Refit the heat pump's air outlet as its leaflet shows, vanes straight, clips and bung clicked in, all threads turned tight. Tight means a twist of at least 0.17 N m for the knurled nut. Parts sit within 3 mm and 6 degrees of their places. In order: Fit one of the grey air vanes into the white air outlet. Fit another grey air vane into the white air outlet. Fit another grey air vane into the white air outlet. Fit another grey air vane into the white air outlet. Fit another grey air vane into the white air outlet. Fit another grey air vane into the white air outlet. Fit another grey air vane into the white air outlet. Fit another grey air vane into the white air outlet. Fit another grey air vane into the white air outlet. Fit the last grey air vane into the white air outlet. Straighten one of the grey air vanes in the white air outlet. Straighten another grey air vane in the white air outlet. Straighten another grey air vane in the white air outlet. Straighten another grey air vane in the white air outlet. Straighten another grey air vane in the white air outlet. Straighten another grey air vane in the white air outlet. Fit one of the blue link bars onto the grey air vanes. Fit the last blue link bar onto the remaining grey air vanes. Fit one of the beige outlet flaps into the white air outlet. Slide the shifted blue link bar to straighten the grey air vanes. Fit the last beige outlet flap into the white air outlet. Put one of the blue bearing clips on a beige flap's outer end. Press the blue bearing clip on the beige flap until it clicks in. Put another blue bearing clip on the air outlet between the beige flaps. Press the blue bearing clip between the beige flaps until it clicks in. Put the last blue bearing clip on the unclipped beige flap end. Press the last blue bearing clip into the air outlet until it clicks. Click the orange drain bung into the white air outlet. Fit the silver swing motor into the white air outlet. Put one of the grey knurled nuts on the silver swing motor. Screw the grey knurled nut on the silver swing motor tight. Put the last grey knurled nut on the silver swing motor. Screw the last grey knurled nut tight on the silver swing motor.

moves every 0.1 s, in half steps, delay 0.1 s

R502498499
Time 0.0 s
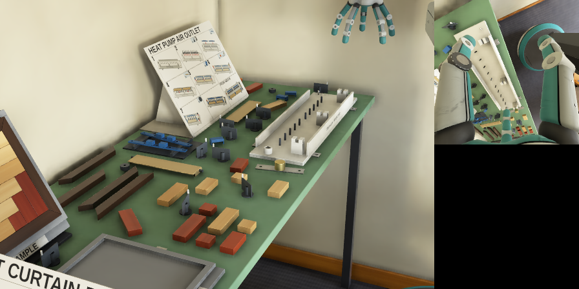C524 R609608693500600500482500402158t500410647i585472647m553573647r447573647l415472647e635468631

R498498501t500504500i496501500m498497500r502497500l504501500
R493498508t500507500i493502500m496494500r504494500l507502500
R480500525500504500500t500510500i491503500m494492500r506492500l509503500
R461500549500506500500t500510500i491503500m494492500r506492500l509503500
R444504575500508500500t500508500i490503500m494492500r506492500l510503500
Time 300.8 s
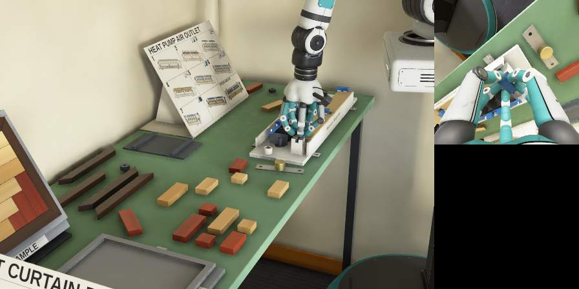C524 R554655618491599505410490543028t500479646i516494644m515517647r485517647l483494645e594497624

R504500500503500510500
R507500501506500510500
R505500497506500510500
R503504498502500508500i497500498
R503506501501500506500
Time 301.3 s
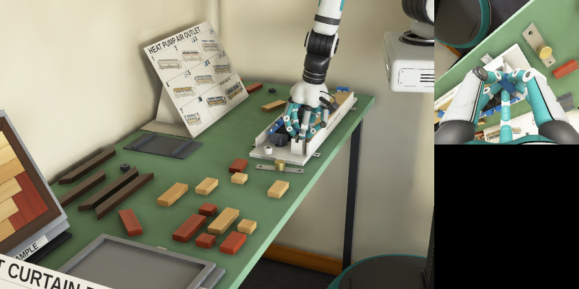C524 R555656617482598510411480541028t500479646i516494644m515517647r485517647l483494645e595497621

R501504502
R501502502
R499500503
R496500505
R496498505499500498500
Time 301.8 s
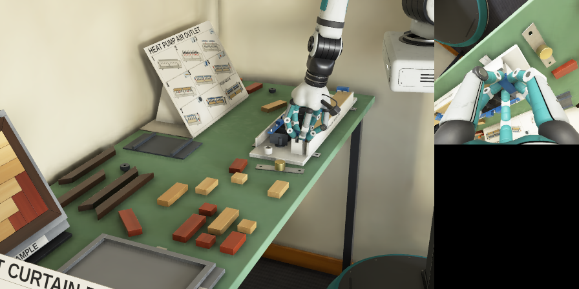C524 R554657617481598510412478541028t500479646i516494644m515517647r485517647l483494645e594498621

R496498505498500497500
R495498507498500492500
R496500505497500490500
R496500505495500491500
R496500505495500491500
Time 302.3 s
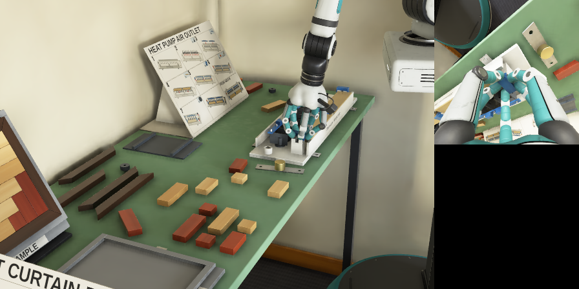C524 R554657618487599508411485542028t500479646i516494644m515517647r485516647l483494645e593499623

R496500505494500490500
R493500504492500486500t500506498l501501499
R493500504491500484500
R496502500493500488500
hold
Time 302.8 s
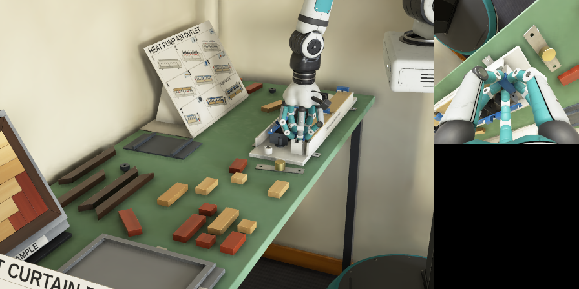C524 R553658618497600502410497543028t500479646i516494644m515516647r485516647l483494645e590500625

R500504500
R502506499
Ri498500499m491497497
R501506502
hold
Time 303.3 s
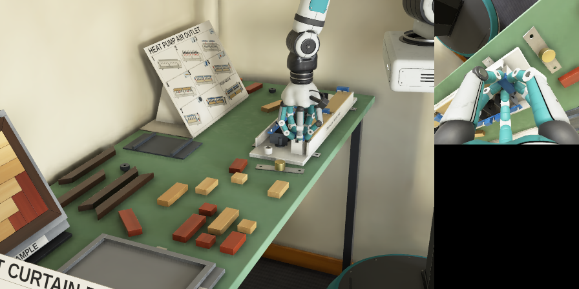C524 R553658618499600501410499543027t500479646i515494644m514516646r484516647l483494645e589500625

hold
R501498502500500500500
hold
hold
hold
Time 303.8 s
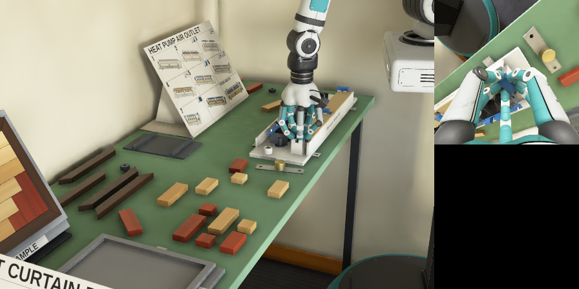C524 R553658618499600501410499543028t500479646i516494644m514516646r484516647l483494645e590500625

R501498502
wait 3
Rt500505498m493497498r507495497
Rt500502499i499500500m497499499r504499499l501500500
Rt500499500i501500500m500501500r500501500l499500500
Rm500501500
Rt500499500m500501500r500501500
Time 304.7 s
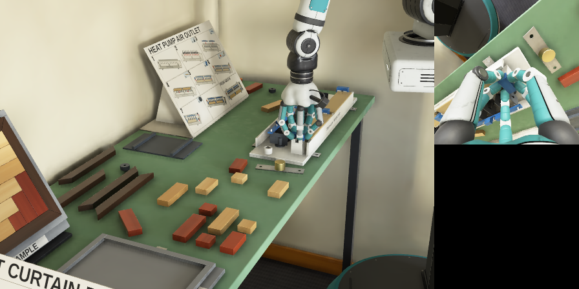C524 R553657618499600501410499543030t500478647i517494644m516517647r483517647l482494645e590500625

Rt500499500i501499500m500501500r500501500l498499500
Rt500497500i503499500m501503500r499503500l497499500
Rt500494500i508498501m503507500r497507500l493497501
Rt500491500i512497502m505510499r496510499l489496501
Ri511497502m503507500r498507499l490497501
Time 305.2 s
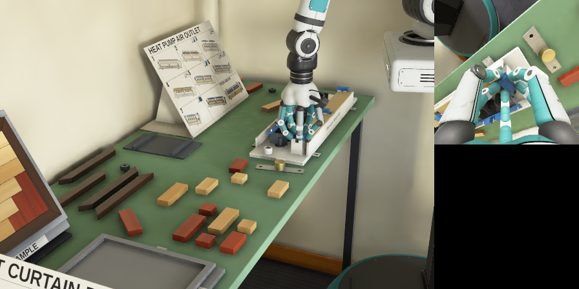C524 R553657618499600501410499543039t500473647i521492645m518521647r481521647l478493645e590500625

hold
Ri504499501m500501500r501501500
hold
R503492501
R501486502
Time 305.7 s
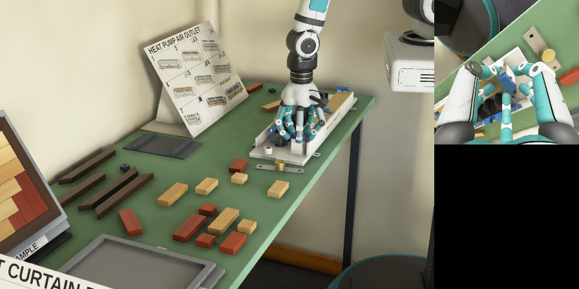C524 R553657618499600501410499543050t500467647i531490647m520526646r480526647l469490646e590500625

R491482505
R483480510
R474486515497500499500
R472494516
R474500515
